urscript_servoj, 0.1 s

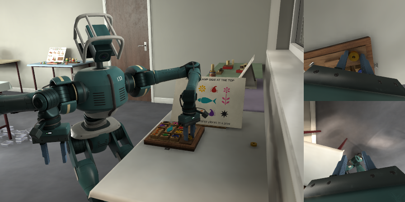R joints 110 69 -99 102 -81 99 -118, 430 -371 168, -1 0 -100, -50 -87 1, 46. L joints 108 58 -117 113 -86 75 -124, 416 264 49, 0 0 -100, 6 -100 0, 36. Torso joints 260. Base. Camera 1231 -543 580, -78 56 -29, 60 80 -4
servoj([1.9284, 1.2108, -1.7250, 1.7733, -1.4116, 1.7304, -2.0587]) # right
rq_move(149) # right
servoj([1.8774, 1.0135, -2.0411, 1.9774, -1.5016, 1.3174, -2.1624]) # left
rq_move(172) # left
set_torso([0.260])
set_base([0.000, 0.000, 0.0000])

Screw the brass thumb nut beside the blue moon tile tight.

servoj([1.9307, 1.2101, -1.7234, 1.7721, -1.4100, 1.7335, -2.0586]) # right
servoj([1.8838, 1.0138, -2.0422, 1.9816, -1.4982, 1.3194, -1.6624]) # left
set_torso([0.259])
set_base([0.000, 0.000, 0.0003])
